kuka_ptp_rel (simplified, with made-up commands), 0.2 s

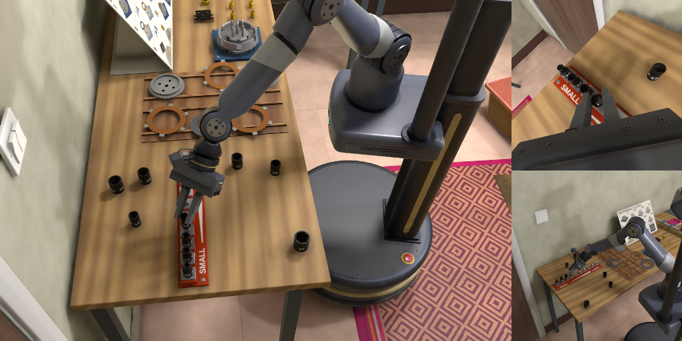R joints -44 52 72 45 22 118, 509 506 80, 25 62 -75, 93 -37 1, 19. Torso joints 511. Base. Camera 280 1109 1045, 7 -61 -79, -99 -12 1

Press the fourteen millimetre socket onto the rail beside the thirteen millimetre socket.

PTP_REL {A1 -0.09, A2 0.64, A3 0.07, A4 0.87, A5 -0.67, A6 -0.73}
GRIP(1.3)
